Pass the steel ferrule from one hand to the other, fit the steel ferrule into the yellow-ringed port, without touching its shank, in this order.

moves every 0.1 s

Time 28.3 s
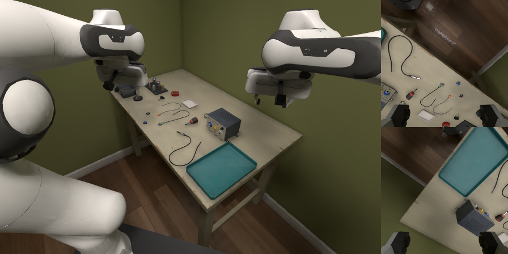C539 R573589391500600500403500524080e598531274 L433593420500600500403500524080e426531300

L500500500500500500497
R498501501500498501500 L505506503500497500500
R495503503501494503497 L512514507500493500491
R492506505502491504500 L520524512500488500500
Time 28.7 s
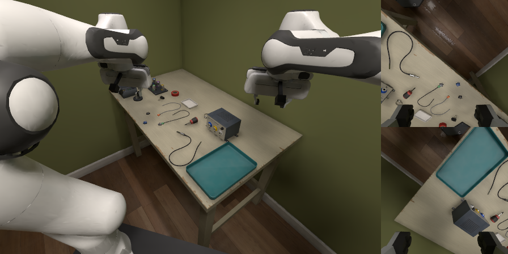C539 R571590392497600501402497518077e598531274 L437597422500600500401500517071e426530302

R490507506503488505500 L526530515500484500494
R489507507504487506500 L529534516500483500500
R489507508504487507496 L531535517500483500494
R489508508505486507500 L531535517501482500500
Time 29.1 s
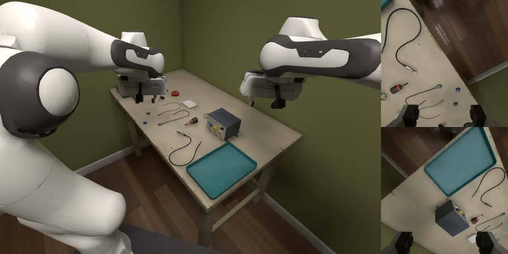C539 R566593396487599505401487497073e598531276 L450612429500600499401500489059e429531313

R489508508506486506500 L531536518501482500495
R488508507506486506500 L530535517501482499500
R488508507506486506496 L530535518501482499494
R488508507506486506500 L531535518500482500500
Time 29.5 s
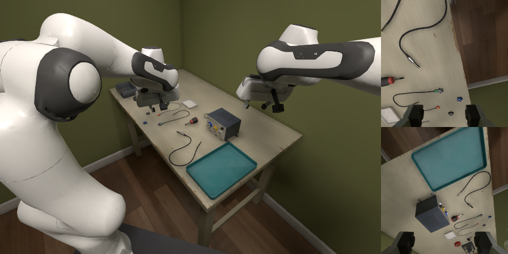C539 R561597399476597509406479473069e598532277 L464628437500600499408500461048e432533328

R488507508507487506500 L532536517500483500494
R488507508507487506500 L531536517501483500500
R488508507507487506496 L530535518501482500494
R489508507508487505500 L530536518501482499500
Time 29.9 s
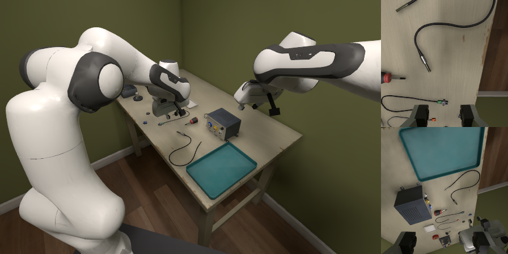C539 R555601402465593513416475452065e597532280 L477644445500600499423499437036e437540343

R489508507508488505500 L529536517501482499500
R489506507508489505500 L525538515501483500500
R490507507507490504500 L520541512501484500500
R492505504506492503500 L512539506501486500500
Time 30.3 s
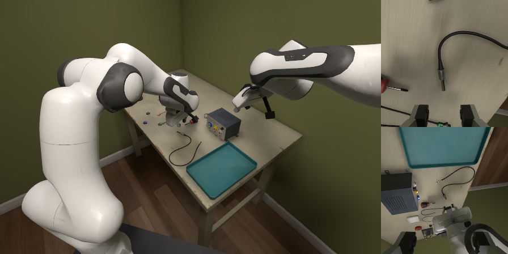C539 R551603405457589517426476437065e596533282 L487659450500600499440499420036e444550356

R494503503505494502497 L504532503501490500497
R497501502503497501497 L500520501501494499500
R499501501501499501497
R500500499500500501497
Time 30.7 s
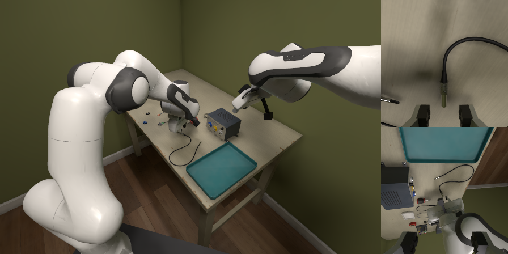C539 R549604406454587518431478431062e596533283 L488668451500600500449500414033e446554360

hold
hold
hold
L500502500
L500512500
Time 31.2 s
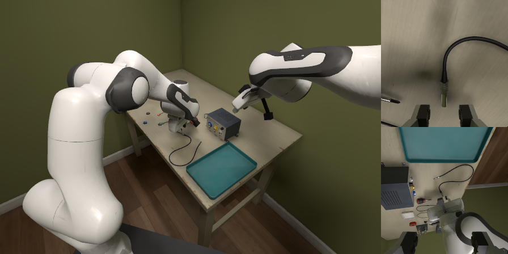C539 R549604406454587518431478431062e596533283 L488669451500600500449500414033e446554360

L500522500
R500501501 L500525500
L500520500500500500467
R500500500 L501513500
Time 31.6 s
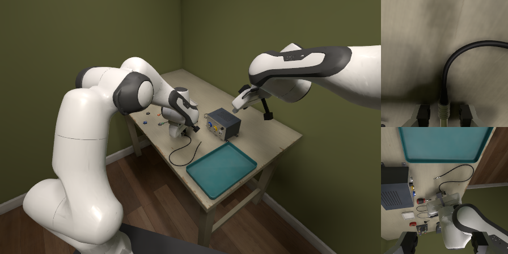C539 R549604406454587518431478431062e596533283 L488679451500600499449500414033e448558364

L501506500
L500501500
hold
hold
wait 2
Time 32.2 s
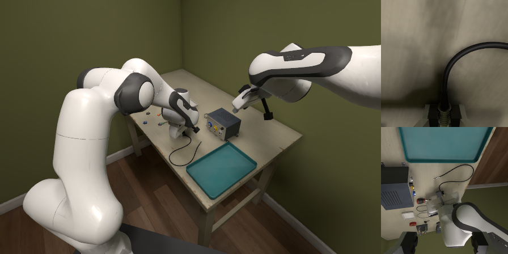C539 R549604406454587518431478431062e596533283 L488680451500600500449500414013e448559365

R497502502502497501500 L500486500500501497500
R494504504505494502497 L501471500500501494500
R491506505507491503500 L503461499501501489500
R490506506509490503500 L506464496500502485500
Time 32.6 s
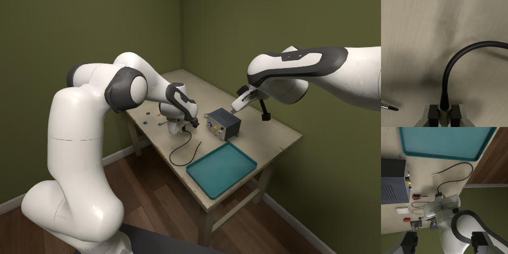C539 R547606408450584520438481424062e596534285 L489669451510600501448506415013e444553361

R489507507510489504500 L507471495500503483500
R488507507511489504500 L509480493500503482500
R488508508511489504500 L510485492500502482500
R488507507511489504500 L510486492500502482500
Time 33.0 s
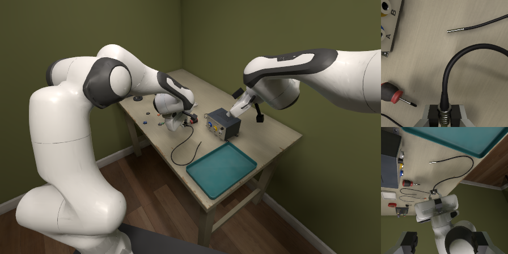C539 R542609410443579523452490413062e594535289 L492660448532595501447518417013e436548357

R489508508512489504500 L510485493501502482500
R489507508512490504493 L510486492501502482500
R488507508512490504500 L510486493501503481500e481498499
R488507508513490504500 L510486492501503481500e481499500
